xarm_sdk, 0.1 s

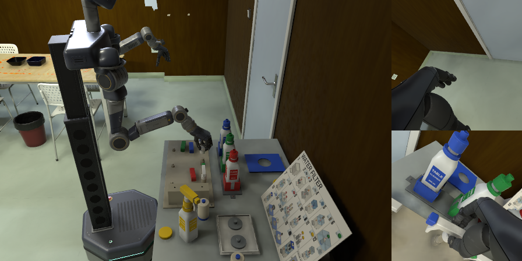R 470 -239 107, 0 1 -100, 97 -24 0, 10, tips 15 34 124, 24 58 125, 6 61 126, -10 40 58, -21 40 53. L 412 500 313, 0 0 -100, -79 -62 0, 96, tips 15 12 123, 21 -106 124, 4 -106 125, -13 -107 122, -28 -104 102. Base. Camera 104 -1419 986, 23 82 -53, 96 -27 0
right.set_servo_cartesian([470.3, -239.1, 107.1, 180.0, -0.5, 76.2])
right.set_gripper_position(93)
right.move_thumb(14.7, 33.9, 124.0)
right.move_index(23.6, 57.8, 125.0)
right.move_middle(5.5, 60.9, 125.8)
right.move_ring(-9.6, 40.4, 58.3)
right.move_little(-21.4, 40.4, 53.2)
left.set_servo_cartesian([411.7, 500.2, 312.9, 179.9, 0.0, -51.9])
left.set_gripper_position(850)
left.move_thumb(15.1, 12.0, 123.1)
left.move_index(21.1, -105.7, 124.2)
left.move_middle(4.0, -106.2, 125.3)
left.move_ring(-12.5, -106.9, 121.5)
left.move_little(-28.1, -104.4, 102.2)
base.move(0.0, 0.0, 0.0)

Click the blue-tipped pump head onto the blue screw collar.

right.set_servo_cartesian([476.7, -237.5, 159.7, 180.2, -1.3, 76.7])
right.set_gripper_position(0)
right.move_thumb(16.5, 44.9, 120.7)
right.move_index(22.5, 52.4, 123.2)
right.move_middle(5.4, 52.6, 122.1)
right.move_ring(-9.7, 41.2, 56.7)
right.move_little(-21.1, 40.6, 52.7)
left.set_servo_cartesian([411.8, 500.0, 313.0, 180.0, 0.1, -51.9])
base.move(0.0, -0.1, 0.0)
